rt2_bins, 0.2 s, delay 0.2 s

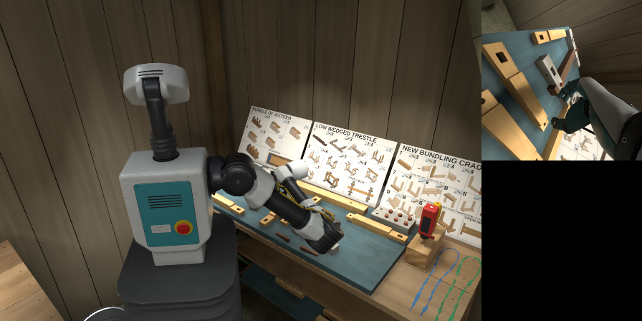R 456 -364 119, 44 -31 -84, 56 83 -1, 44, tips 15 17 124, 24 77 125, 6 77 125, -10 40 66, -21 39 60. Base. Camera -831 -207 960, 88 1 -47, -2 -100 -7

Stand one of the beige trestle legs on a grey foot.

0 123 130 128 128 126 116 139 128 128 128 128 128 128 128 128 128 128 128 128 128 128 128 128 128 128
